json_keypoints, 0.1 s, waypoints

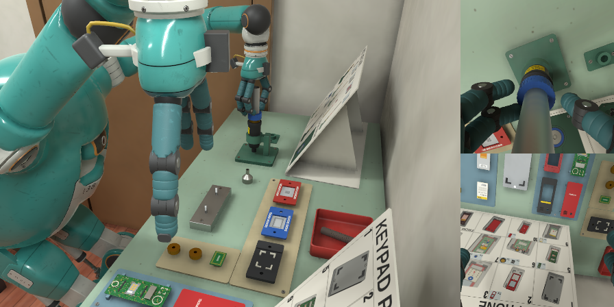R 489 -490 358, 0 0 -100, 0 100 0, 126, tips 0 -75 146, 12 74 147, -12 74 147. L 541 176 149, 0 -2 -100, 59 81 -1, 39, tips 0 32 145, 12 -29 146, -12 -20 142. Base. Camera 563 -793 552, -8 87 -49, 100 9 -1
{"right": {"points": [488.6, -489.8, 478.1, 488.9, -562.8, 358.1, 488.9, -416.7, 358.1], "thumb": [0.0, -74.9, 145.6], "index": [11.5, 73.7, 146.7], "middle": [-11.5, 73.6, 146.7]}, "left": {"points": [540.9, 178.2, 268.8, 558.8, 199.7, 148.4, 523.6, 151.9, 149.3], "thumb": [0.0, 31.6, 145.5], "index": [11.5, -29.4, 146.1], "middle": [-11.5, -20.4, 141.6]}, "base": [0.0, 0.0, 0.000]}

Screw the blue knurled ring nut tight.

{"right": {"points": [491.3, -489.5, 477.1, 491.4, -562.6, 357.1, 491.4, -416.5, 357.1]}, "left": {"points": [541.5, 176.0, 252.9, 539.3, 213.3, 132.8, 543.8, 138.1, 133.0], "thumb": [0.0, 31.6, 144.7], "index": [11.5, -29.5, 146.0], "middle": [-11.5, -52.3, 149.7]}, "base": [0.2, -0.3, 0.000]}
